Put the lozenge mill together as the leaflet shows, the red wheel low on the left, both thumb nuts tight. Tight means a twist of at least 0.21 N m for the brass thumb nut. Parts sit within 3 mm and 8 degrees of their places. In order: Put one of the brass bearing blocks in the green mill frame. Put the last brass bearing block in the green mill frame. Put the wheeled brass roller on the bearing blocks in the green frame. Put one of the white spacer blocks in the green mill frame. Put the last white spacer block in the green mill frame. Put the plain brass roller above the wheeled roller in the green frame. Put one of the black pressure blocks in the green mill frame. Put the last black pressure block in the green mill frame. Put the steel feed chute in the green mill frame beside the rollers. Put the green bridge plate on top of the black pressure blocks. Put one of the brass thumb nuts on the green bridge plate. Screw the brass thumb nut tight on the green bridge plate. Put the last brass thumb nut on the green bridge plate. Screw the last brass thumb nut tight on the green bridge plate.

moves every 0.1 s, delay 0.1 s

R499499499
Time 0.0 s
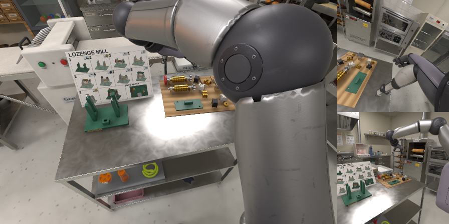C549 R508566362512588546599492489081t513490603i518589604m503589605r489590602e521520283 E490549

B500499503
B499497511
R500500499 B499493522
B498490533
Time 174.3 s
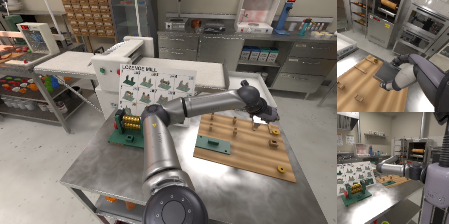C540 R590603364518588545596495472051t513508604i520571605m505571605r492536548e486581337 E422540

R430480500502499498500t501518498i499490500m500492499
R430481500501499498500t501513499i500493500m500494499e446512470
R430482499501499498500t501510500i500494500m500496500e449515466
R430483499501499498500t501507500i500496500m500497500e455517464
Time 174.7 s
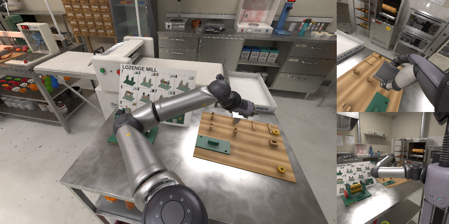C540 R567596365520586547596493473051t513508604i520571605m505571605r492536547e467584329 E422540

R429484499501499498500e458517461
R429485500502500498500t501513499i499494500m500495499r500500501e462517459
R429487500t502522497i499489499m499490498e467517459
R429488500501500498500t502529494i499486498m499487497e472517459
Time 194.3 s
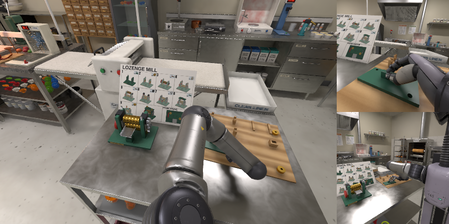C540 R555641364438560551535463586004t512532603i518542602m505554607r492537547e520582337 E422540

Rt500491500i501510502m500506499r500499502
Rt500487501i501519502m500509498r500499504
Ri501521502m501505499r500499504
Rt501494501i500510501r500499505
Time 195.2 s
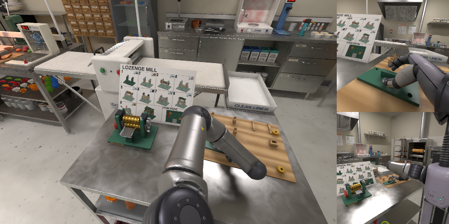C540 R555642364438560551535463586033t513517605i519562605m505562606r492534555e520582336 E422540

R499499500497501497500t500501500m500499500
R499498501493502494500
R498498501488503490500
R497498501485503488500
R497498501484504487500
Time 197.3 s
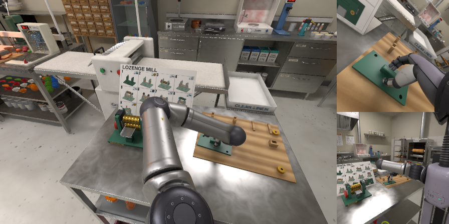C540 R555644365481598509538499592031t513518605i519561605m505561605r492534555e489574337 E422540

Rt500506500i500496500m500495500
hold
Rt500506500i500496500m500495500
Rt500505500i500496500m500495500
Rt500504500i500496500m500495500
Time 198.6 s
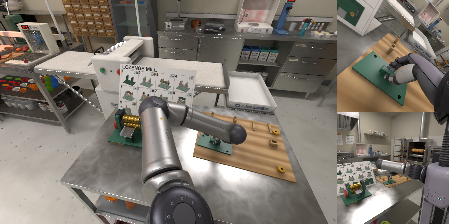C540 R555642365481598508538499592010t513528605i520551605m505551605r492534555e488573337 E422540

R500485499500500500500i497481491
Rt505538477r500500498
Rt507539476i492484493r500500498
Rm499480489r500500498
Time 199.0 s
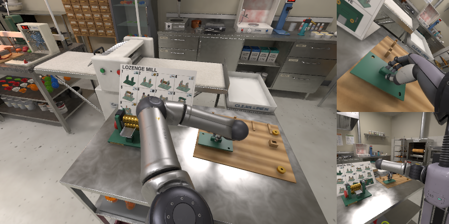C540 R555637365481598508538500592007t511529604i524548604m505551605r492534552e486573337 E422540

hold
R498498499t509538476i496482491r500500498
R492498500e494495498
R483499502499500500500
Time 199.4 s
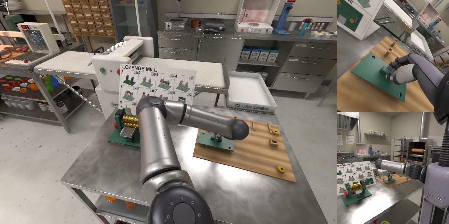C540 R555637365481598508538500592008t511530604i518550605m506551605r492534550e486573337 E422540

R474499504499500499500r500501498
R468498505
R464499505498500498500m499484490
R462499505
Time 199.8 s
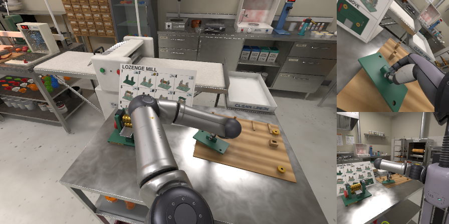C540 R548636367482598507539500592006t516530604i514550604m505548604r492535548e480570335 E422540

R463499506498499499500t502538477m499484491r500501499
R465499505498499499500
R470499504t501538477
R476499503499500499500
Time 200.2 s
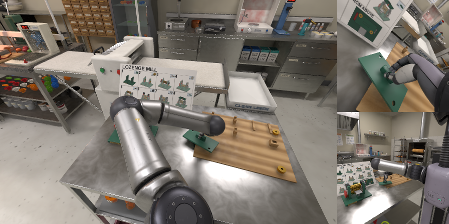C540 R536636369483598505538502592007t516530604i514550605m505548604r492536547e469568330 E422540

R485498502
Rt500538477i502480491
hold
hold
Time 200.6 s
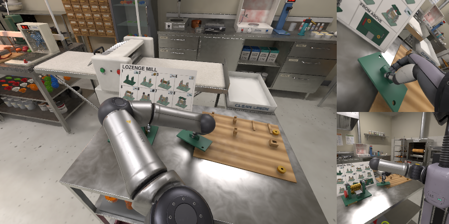C540 R530637370484599504538502592007t516530604i516551605m506548604r492536546e464567326 E422540

Rt501538477i497483492m498482490
Ri496485493m497479488
hold
Rt511536479i495487494m499476486
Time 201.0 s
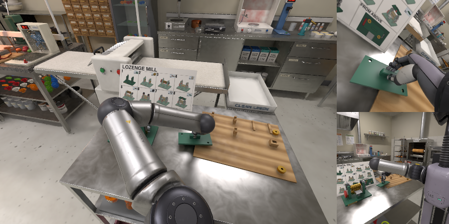C540 R530637370484599504538502592006t506531603i522548604m505553606r492536546e464567326 E422540

hold
Rt513536479
Ri498485493
hold
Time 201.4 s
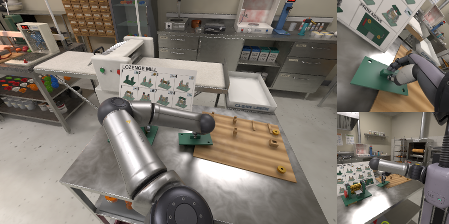C540 R530637370484599504538502592006t506531603i519548604m506552606r492536546e464567326 E422540

Rt513536478
hold
hold
Rt513537477i494486493m498476485
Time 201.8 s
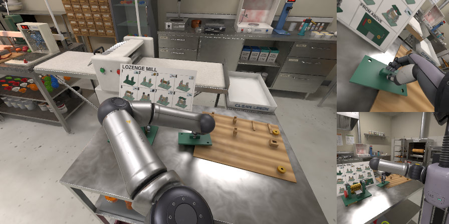C540 R530637370484599504538502592006t508531604i523547604m506552606r492536546e464567326 E422540

R494499500500501500500
R484499502500504500500
R472500505500508500500t512537477i496482492m499478487
R462500508500510500500
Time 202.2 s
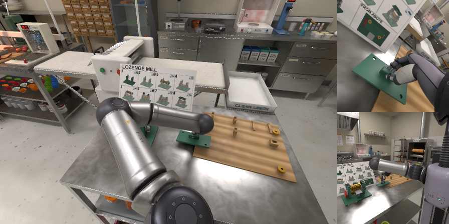C540 R528637370484599504539502592008t512530604i520551605m505550605r492536546e463566325 E422540

R457501509500512500500i496480491m500483490
R455502510500512500500
R462505508500510500500
R473509506500507500500t501537477i500478489m501486491
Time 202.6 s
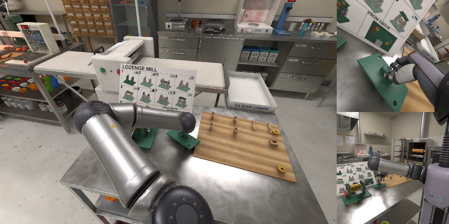C540 R515638374485599506551503586006t518531604i516552605m503546604r492536546e454563317 E422540

R485513502500504500500t495532480i502475488m501490493
R494513501t488526483i501473486m501495497
R498511499t492515493i499485495m500498499
R500508499t498502500i497499500m499500500
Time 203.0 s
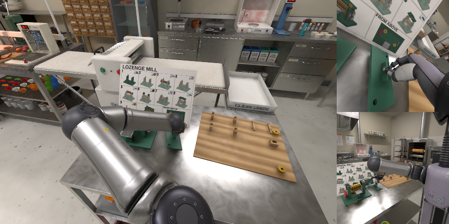C540 R508641376485599508556502583000t530537601i519554605m505539600r492536546e450563313 E422540

Rt498501500i497503501m499502501
Rt498501499i498504500m500504501
Rt498500499i499505500m499504501
Rt495491501i499509500m499511502r500499502
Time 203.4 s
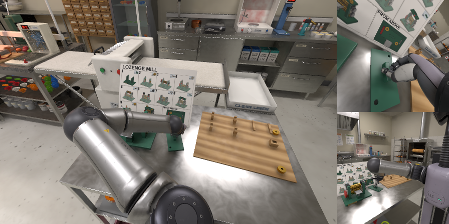C540 R508644376485599507556502583002t530534602i515555606m504541601r492536546e450565314 E422540

Rt492482502i501512499m500516503r500498505
Rt485482502i503506500m501514503r500498507
Rt488490501i504500500m502509502
Rt492498500i503496500m501505501r500500504
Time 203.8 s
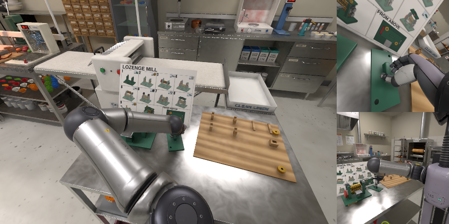C540 R508644376485599507556502583029t521519604i516566605m504557604r492534551e451565314 E422540

R500493499t497501500i502496500
R500484499
R500479499501496498500t498491501i501508500m501510501
R500482499502490496500t498480500i500516500m501517501
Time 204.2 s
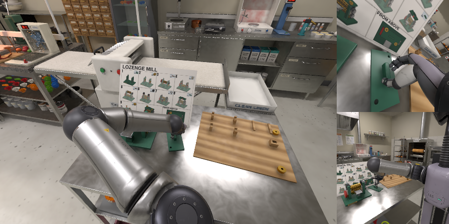C540 R508642375485599507556502583033t514516604i519562605m505561605r492534555e451563314 E422540

R499488499502484495500t499484500i500515500
R499494499502480494500t500492499
R499496499503478493500
R500497498503477493500
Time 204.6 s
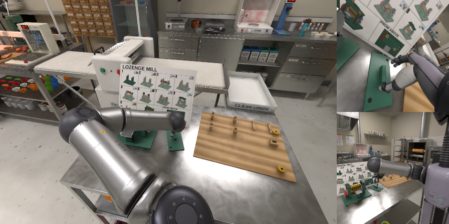C540 R508637375489599507543498590065t512500605i520578606m506577606r492534555e449564312 E422540

R500498498503478493500
R500498498503478493500
R500498499503478493500
R500498499503477493500
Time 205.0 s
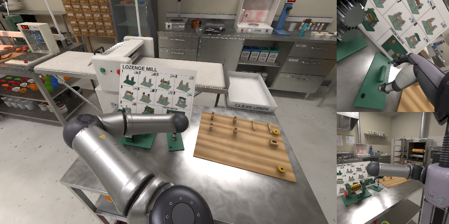C540 R508637375495600508518493598066t512500604i520578606m506578606r492534555e449570313 E422540

R500498498502477493500
R500498498502478493500
R500498498503478493500
R499497498503478493500
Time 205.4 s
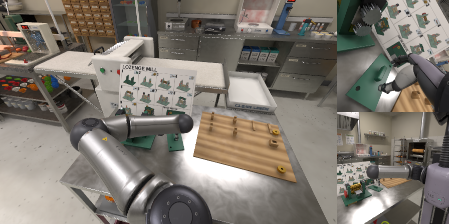C540 R508637375501599510491490599066t512500604i520578606m506578606r492534555e450575315 E422540

R500497498503477493500
R500498498503478493500
R500498498503478493500
R500498498502478493500
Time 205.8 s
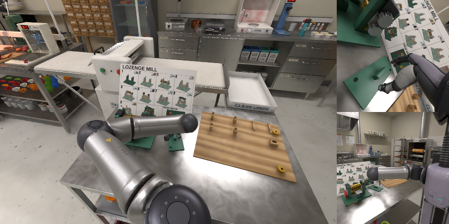C540 R508636375507599514465489593066t512500604i520578606m506578606r492534555e452579317 E422540

R500498498502477493500
R500498498502477493500e509515507
R500498498503478493500
R500498498503478493500e509509507
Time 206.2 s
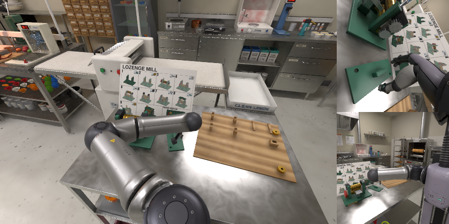C540 R509636375510598519441491580066t512500604i520578606m506578606r492534555e454583319 E422540

R500498498503478493500e509501508
R500498498503478493500e511492510
R500498498502478493500e509488509
R500498498502478493500
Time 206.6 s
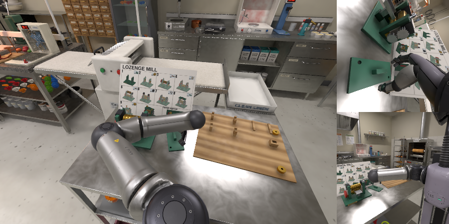C540 R509635374513596525422494562066t512500604i520578606m506578606r492534555e457584322 E422540

R500498498502480494500
R500499498502484495500
R500499499501489497500
R500499499
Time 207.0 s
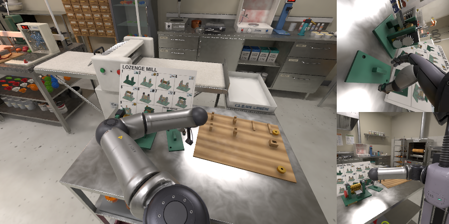C540 R509635374513594530410499543066t512500604i520578606m506578606r492534555e459583324 E422540

hold
hold
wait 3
Rt500499500i499502500m499496499
Rt500495501i497505500m499480493
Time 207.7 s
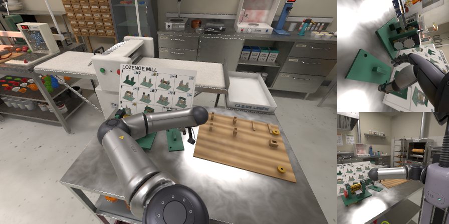C540 R509635374513594531407500538066t512500604i520578606m506578606r492534555e460584324 E422540

Rt501492500i495508499m499463475
Rt500492499i494508498m500466462
Rt500495498m501481466
Rt500497499
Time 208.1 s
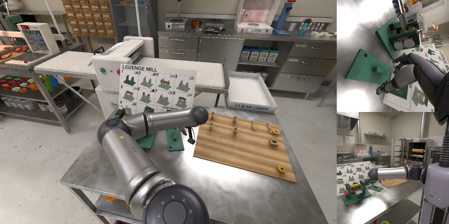C540 R509635374513594531407500538059t513493604i515587605m504542581r492534555e460584324 E422540

hold
hold
hold
R499499499500504500500t500509501i500492501
R499500500500508500500i500490501
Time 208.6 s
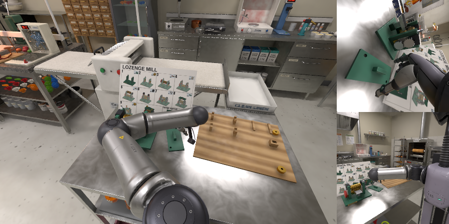C540 R509635374513594531407500538061t513490603i513589604m505537563r492534555e460584324 E422540

R498500501500514501500t500508501i500492501
R498500501499519501500t500506501i500493501
R498500501499522501500t500502500i500499500
R498501501499523501500
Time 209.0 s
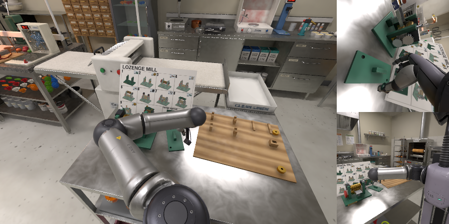C540 R509635375516594529413499550045t513500605i513578605m505537563r492534555e457582322 E422540

R498501502499524501500i500502500
R498501502499524502500
R498500502499524502500
R498500502499524502500
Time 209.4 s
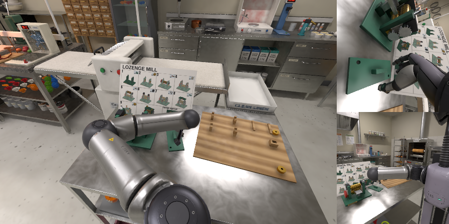C540 R508636375522595522430499572045t513500604i513579605m505537563r492534555e453580318 E422540

R498500502499523501500
R498501502499523501500
R498501502499522501500
R498502501499521501500
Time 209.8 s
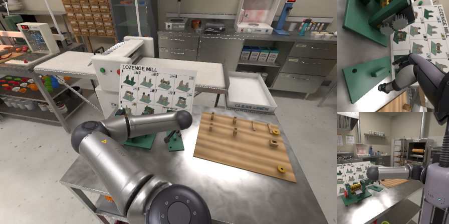C540 R508636376525596515452499588045t513500604i513579605m505537563r492534555e449577314 E422540

R498503501500517501500
R499505500500514500500
R499506501500511500500
R499506500499510500500
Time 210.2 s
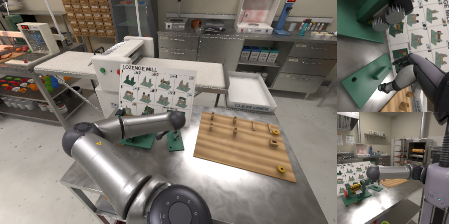C540 R507637376526596509472499596045t513500604i513579605m505537563r492534555e446575311 E422540

R500506500499509501500
R500506500500508501500
R500505500500508501500
R499505500500507500500
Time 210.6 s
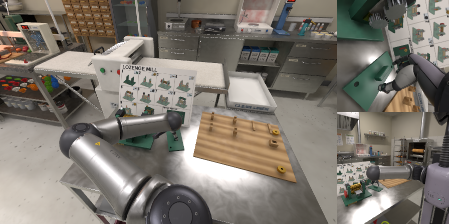C540 R507640377526596505483500598045t513500604i513579605m505537563r492534555e446575310 E422540

R499503500500505500500
hold
hold
hold
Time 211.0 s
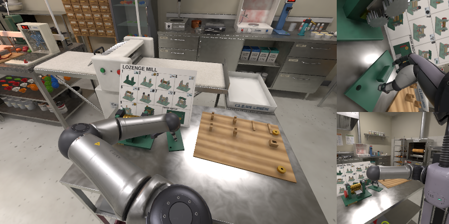C540 R507641377526596503489500599045t513500604i513579605m505537563r492534555e446574310 E422540

R500499499
hold
hold
R501499499
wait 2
R501503498t500503500i500497500
R500508498500501500500t500514501i500487501m500500498r500500499
R500511498t500505500i500495500m500500499r500500501
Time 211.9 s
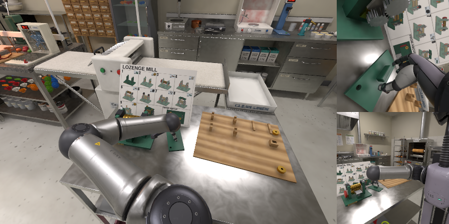C540 R507642377526596503489500599042t513502605i513577605m505537562r492534555e446575310 E422540

R500510499500501501500t501515499i501486499m500500498r500500499
R500507499t500494499i500505499m500500501r500500501
Ri500507500
Rt500491500i500508500
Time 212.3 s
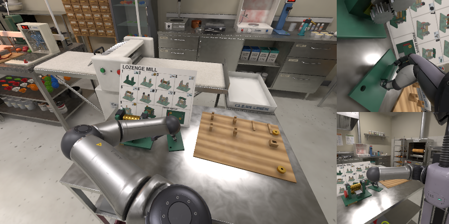C540 R507645377526597503490500600034t513508605i513572605m505537561r492534555e446576310 E422540

Rt500504500i500496500
Rt500506500i500490500
Rt500505500
Rt500504500i500501500
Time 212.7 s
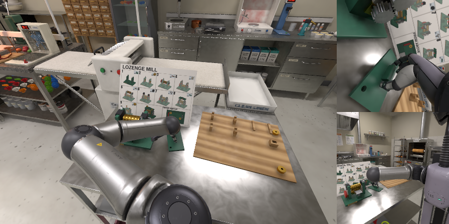C540 R507645377525597503490500600033t513508604i513570606m505537562r492534556e446577310 E422540

hold
Rt500504500i500495500
Rt501515498i502481497m500500498r500500498
Rt502527494i503471493m500500497
Rt502530493i503470492r500500497
Rt502532492i503470492m500500497
Rt502528494i503472493r500500498
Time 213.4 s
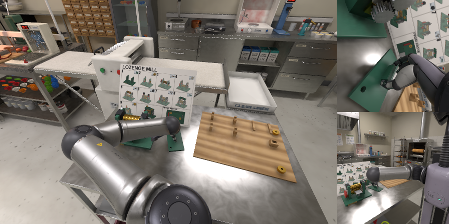C540 R507645377525597503490500600028t513511604i512567605m505537559r492534553e446577310 E422540

Rt502523495i503477495m500500497r500500498
R500498499t501517497i502482497r500500498
R500492499t501513498i501487498m500500497r500500498
R500485499t500510499i500490499r500500498
R500478499t500508499i500491499m500500498r500500498
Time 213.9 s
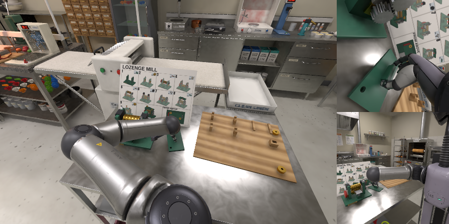C540 R507645376526597502490500600029t513510604i513568605m505537555r492534550e446576310 E422540

R500477498t500509499m500501498r500501498
R500482499t500515498i501486498
R500489499t501520497i502481497
Rt501521497i502480497r500501499
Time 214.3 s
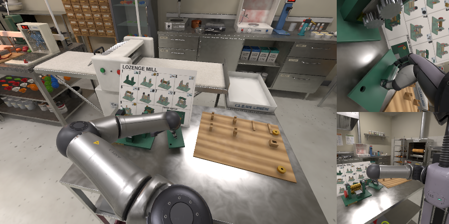C540 R507638377525597503490500600030t513510604i512567605m505538553r492535548e445572309 E422540

hold
Rt500519497i502481497
Rt500517497i502482497
Rt500516498i502484498
Rt500515498
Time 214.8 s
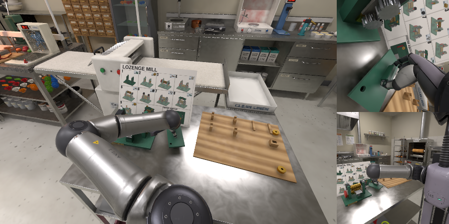C540 R507638376525597502490500600029t513511604i512568606m505538553r492536547e445572309 E422540

R500496499500498500500t500516498
R499491498500495500500t500518497i501482497
R499485498500491500500t501519497i502480496e502500502
R499478498500487500500t501520497
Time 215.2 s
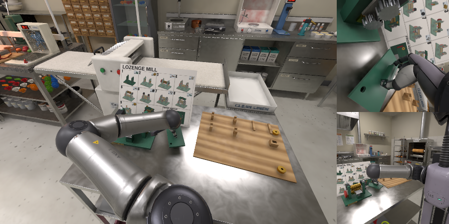C540 R507637376525597503489500599030t513511604i513568606m505538553r492536547e446571309 E422540

R499472497500483500500t501519497i502481496
R499468497500480500500t501518497i501482497
R498465496500478500500
R498464497500477500500t501517497i500484497
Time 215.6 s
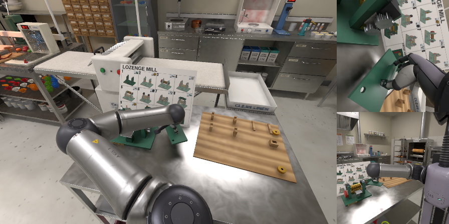C540 R507629376525597507471500596030t513510605i514567605m505538553r492536547e446570310 E422540

R498464497500477500500t501516498
R497464498500477500500
R494466498500477500500t501515498i502485498e510488508
R490468499500477500500
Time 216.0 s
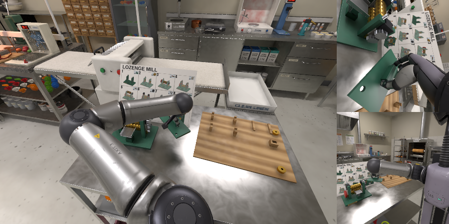C540 R506618376522597513447500585030t513510605i512567605m505538553r492536547e449564313 E422540

R485471499500477500500
R480473501500477501500
R477475501500477501500t500517498i501484498
R475475502500477500500
